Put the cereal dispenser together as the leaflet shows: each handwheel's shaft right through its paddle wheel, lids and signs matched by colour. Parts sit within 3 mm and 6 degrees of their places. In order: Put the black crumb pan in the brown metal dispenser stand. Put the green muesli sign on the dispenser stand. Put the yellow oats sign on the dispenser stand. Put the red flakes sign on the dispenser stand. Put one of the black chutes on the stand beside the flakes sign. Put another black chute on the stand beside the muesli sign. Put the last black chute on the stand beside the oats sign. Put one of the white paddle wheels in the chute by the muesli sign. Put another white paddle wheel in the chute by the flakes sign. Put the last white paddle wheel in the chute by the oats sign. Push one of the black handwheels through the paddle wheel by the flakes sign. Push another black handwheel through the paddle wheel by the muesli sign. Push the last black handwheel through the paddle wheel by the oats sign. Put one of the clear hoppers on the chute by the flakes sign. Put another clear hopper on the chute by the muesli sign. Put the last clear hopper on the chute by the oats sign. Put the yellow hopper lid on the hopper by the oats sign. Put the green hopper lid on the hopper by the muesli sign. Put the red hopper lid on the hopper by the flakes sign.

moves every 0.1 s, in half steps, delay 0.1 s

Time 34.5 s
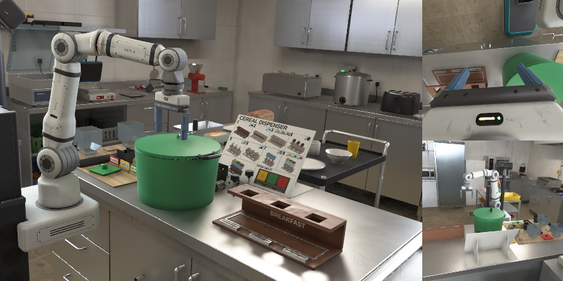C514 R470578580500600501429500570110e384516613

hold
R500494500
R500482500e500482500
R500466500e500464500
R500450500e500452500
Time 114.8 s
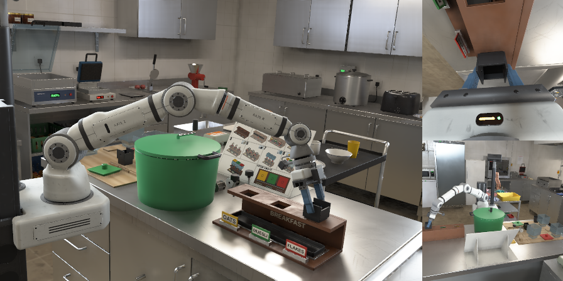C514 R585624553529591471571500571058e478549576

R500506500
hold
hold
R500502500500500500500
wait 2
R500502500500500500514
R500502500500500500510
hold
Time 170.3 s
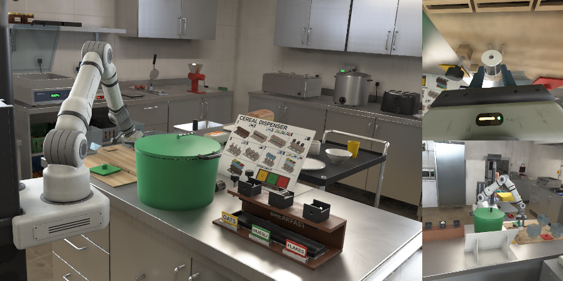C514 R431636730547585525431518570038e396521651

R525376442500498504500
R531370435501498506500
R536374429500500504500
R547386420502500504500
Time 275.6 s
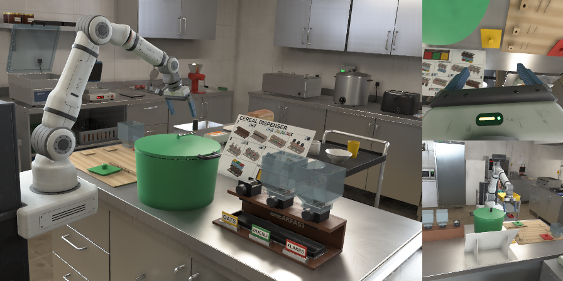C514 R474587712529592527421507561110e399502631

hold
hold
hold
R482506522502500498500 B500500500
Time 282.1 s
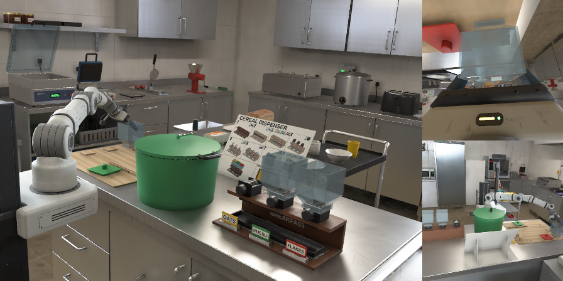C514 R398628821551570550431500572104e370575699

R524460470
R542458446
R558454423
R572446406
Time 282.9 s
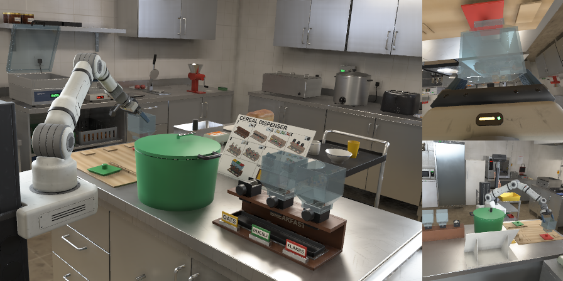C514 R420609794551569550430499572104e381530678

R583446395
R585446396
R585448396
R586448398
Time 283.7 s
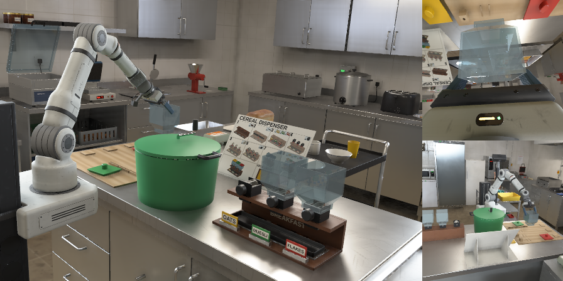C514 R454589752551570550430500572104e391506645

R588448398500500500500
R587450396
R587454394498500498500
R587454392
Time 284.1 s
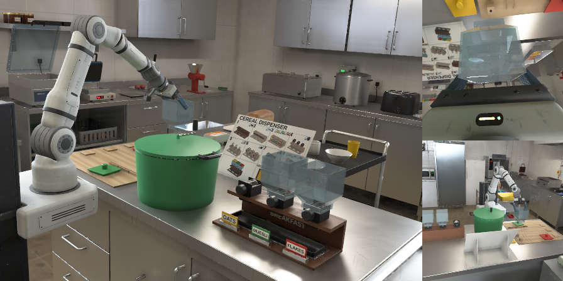C514 R469580734551570550430499571104e393501634

R585460390
R585462388
R582466385
R578472383
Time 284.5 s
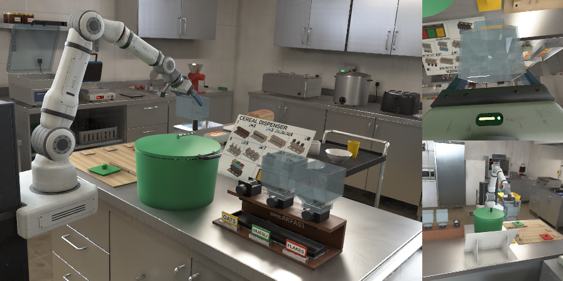C514 R487571710551570550430500571104e394498620

R574478383500500498500
R565484394
R554488409
R540492430498500498500
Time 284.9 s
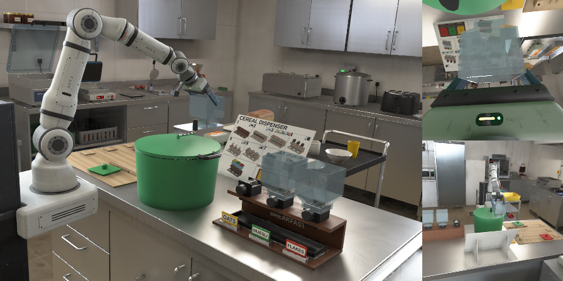C514 R501567688551570551429500571104e396497614

R531496445
R533498437
R543500418
R555502393
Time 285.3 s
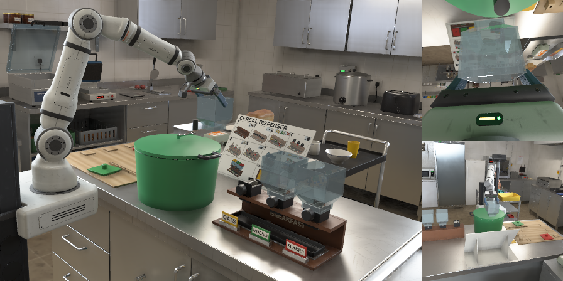C514 R508567675551570550429501570104e398497611

R560506378500502498500
R559514372
R557520371
R553528371500500500500
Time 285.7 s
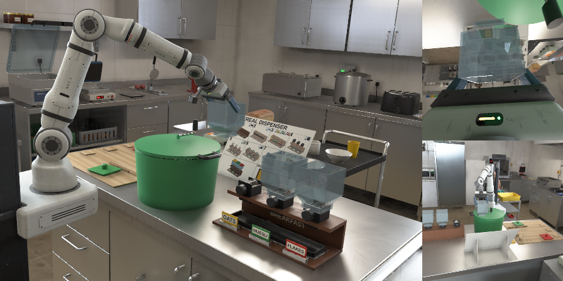C514 R520568651552569550429502571104e404499606

R549536371
R545542372500500502500
R543546374
R542548378
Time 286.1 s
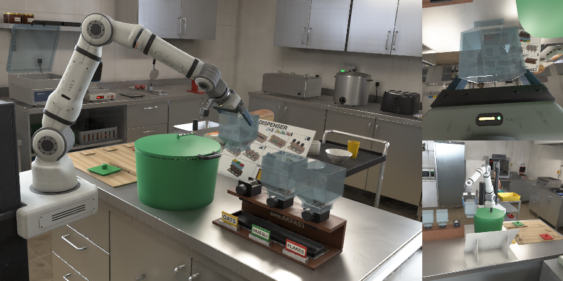C514 R530576625551569551429501570104e415503598

R537546388500500500500
R522530426
R509512469
R500500498500500500500
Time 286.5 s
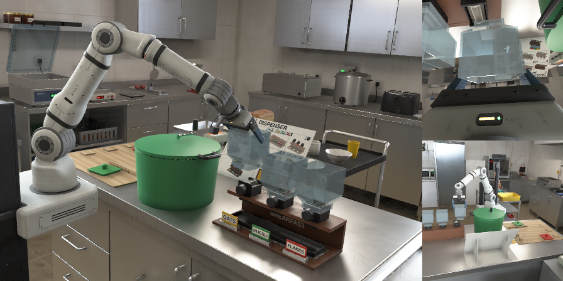C514 R536584606551569551429501570104e422507592

hold
hold
R508512475
R514524457
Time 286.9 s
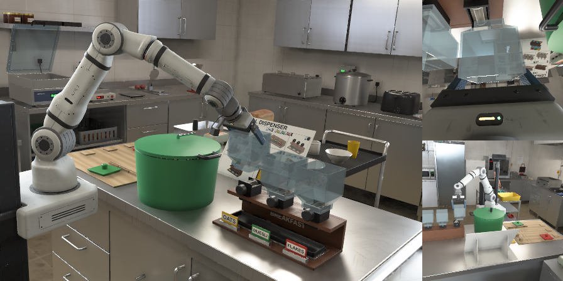C514 R536584607551569551429501570104e423508591

R514530457
R508524475
R501514494
R500508498
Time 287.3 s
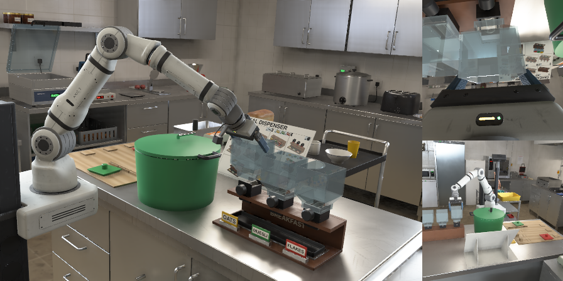C514 R538589600551569551429501570104e427510588

R500504498
hold
hold
hold
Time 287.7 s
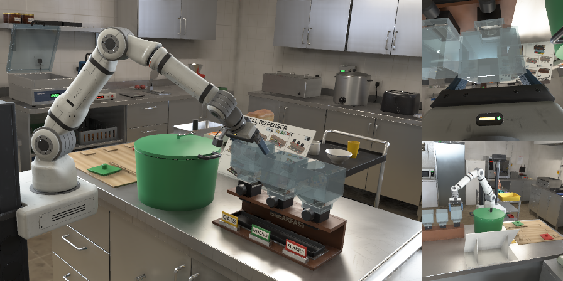C514 R538590599551569551429501570104e427511588

hold
R500500500502500502500
R500504502
R500508500
R500512500
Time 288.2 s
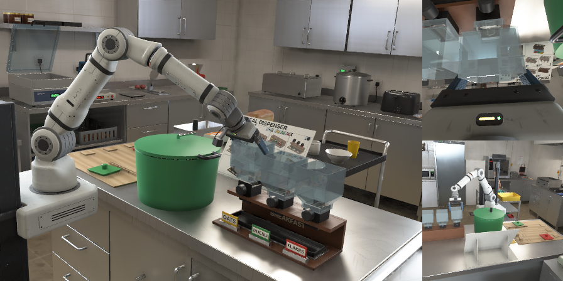C514 R539591600550569552429499570104e427511588

R498520498
R498526498
R498520498
hold
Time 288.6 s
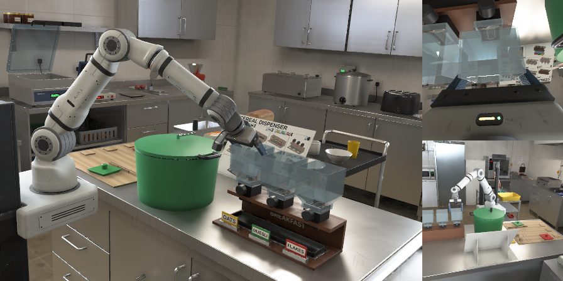C514 R539595599550569552429500570104e429512588

hold
R500500500
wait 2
R500502500500500500514
hold
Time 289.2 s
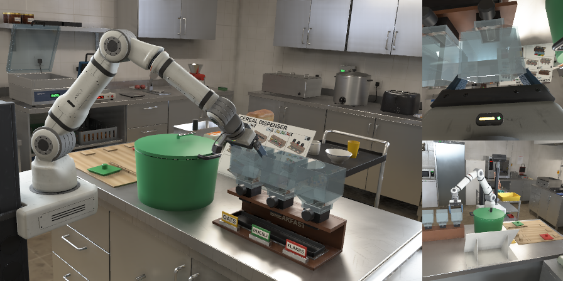C514 R538595599551569552429500570104e429512587

hold
hold
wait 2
R487478485
R471458470
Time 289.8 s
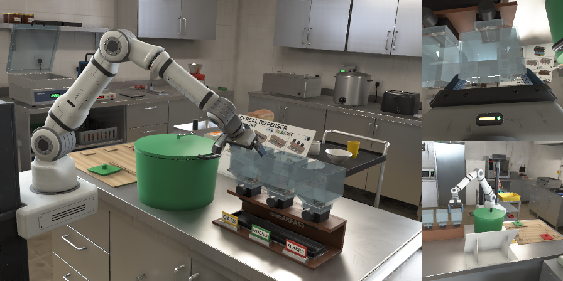C514 R538595599550569552429500570110e428512587

R461444461
R463448467
R475460494498500502500
R484470523496500504500
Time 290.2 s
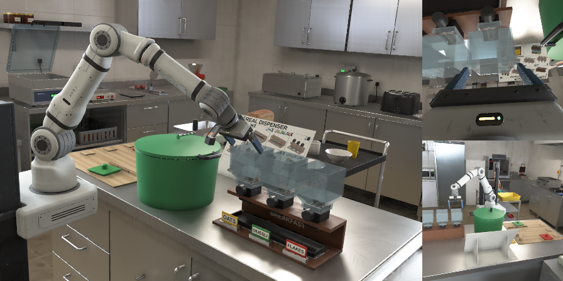C514 R531585593551569552429500570110e420507587

R484478548495500506500
R483484558493500507500
R483488560493500507500
R483492562493500507460
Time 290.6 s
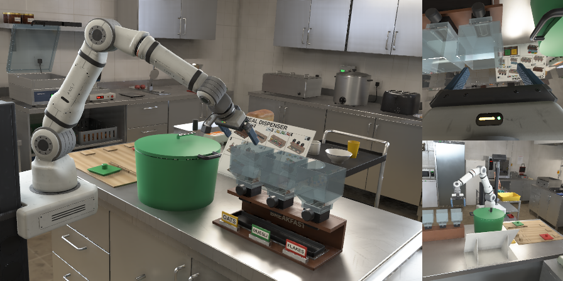C514 R528581602548573549429500570110e416504592

R481498578491502511460
R474504599487502513460
R473510607487502515500
R476514598489502513460
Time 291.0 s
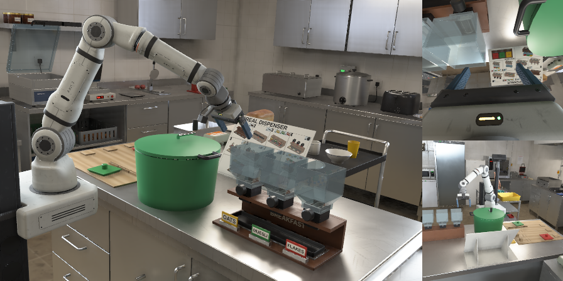C514 R524581619543580542430500571097e412502599

R484514576493502511460
R487512559495500508460
R485514561493500509468
R482520572491502511500
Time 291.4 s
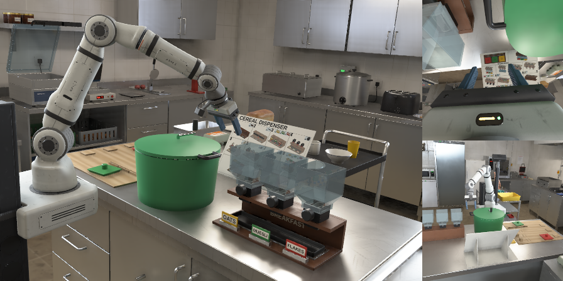C514 R520584633537585538431498572061e413502605

R480526592489502513500
R475530605487502515500
R471534609487500515500
R469536609487500513500
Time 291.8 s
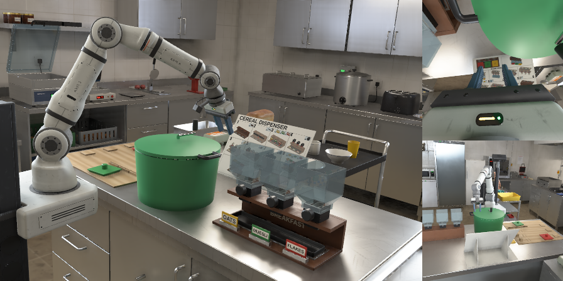C514 R516589652529591530432498573042e416504614

R473534603487500511500
R472534595487500511500
R478528576489500509500
R481524560493498507500
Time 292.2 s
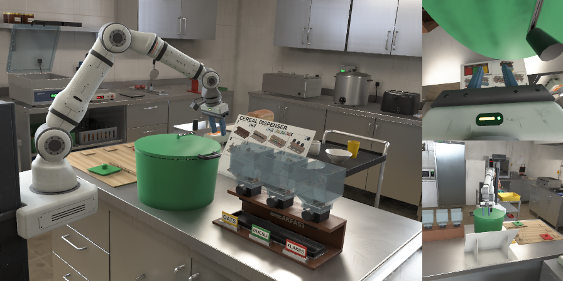C514 R510597672521595521432499574042e420509624

R481524558493498507500
R478530566491498509500
R473542583489498509500
R470554593489498511500
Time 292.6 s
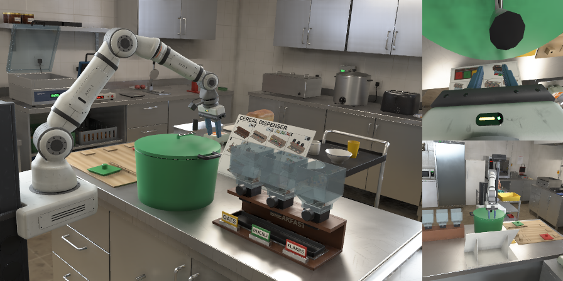C514 R507602684516598515431500573042e423514633

R466562595489498511500
R466568591489498509500
R465576583491498509500
R464584577493498509500
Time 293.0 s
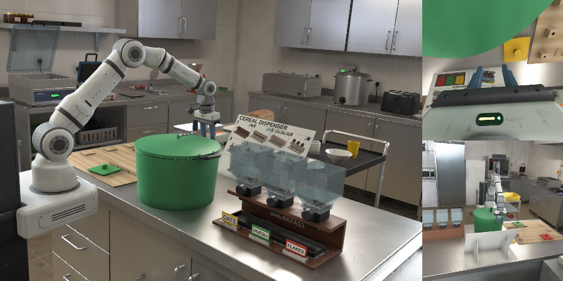C514 R500615703509599507430501572042e428525647

R468590571495498508500
R468590567495498508500
R471584559497498506500
R474574548498498504500
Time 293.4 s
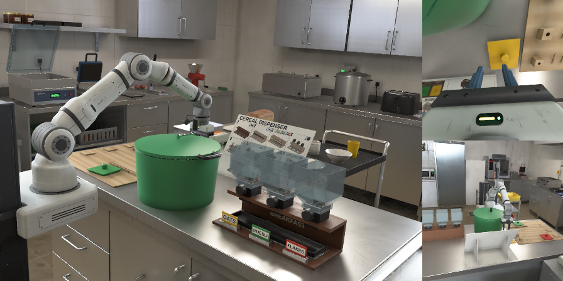C514 R494630716503600503430500571042e431534656

R483554532498498504500
R491536517
R497520506
R498512502
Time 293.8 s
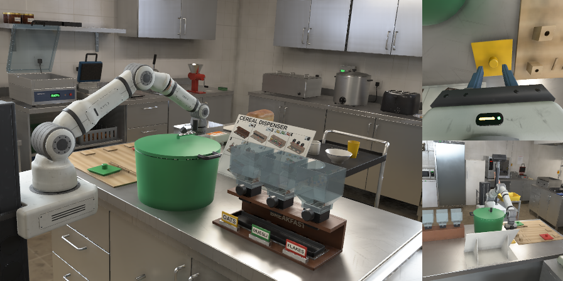C514 R491643723500600501429500570042e432544663

hold
hold
hold
hold
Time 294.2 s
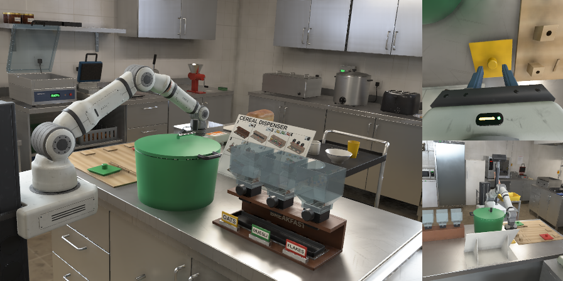C514 R491644724500600501429500570042e432544663

hold
R500520498
R500540498500502500500
R500550498
R502540500
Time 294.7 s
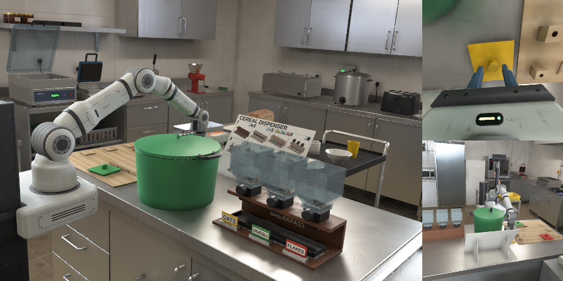C514 R491650723500600501429500571042e434547665

R500524500
R500508500
hold
R500500498500500500460
R500500498500500500460
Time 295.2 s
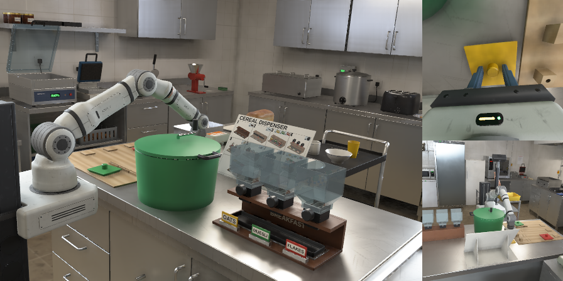C514 R491653723500600501429500571042e434549665

R500500500500500500460
R500498500500500500462
hold
hold
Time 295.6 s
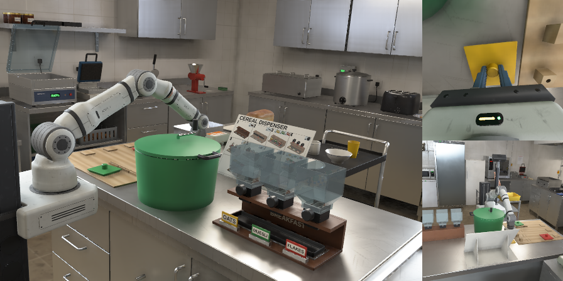C514 R491653723500600501429500571025e434549665

hold
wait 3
R502482498
R506462496
R515436485
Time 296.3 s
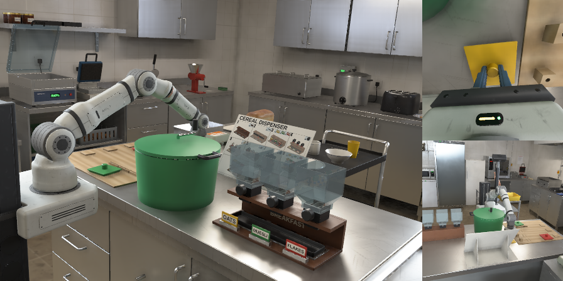C514 R491650723500600501429500571025e434547664

R526420476
R537406467
R543398462
R543396458498500498500
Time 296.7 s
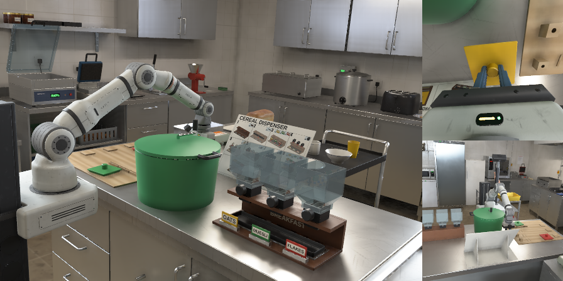C514 R498633717500600501429499571025e434540658

R542396456
R542400452
R543402444
R541410434
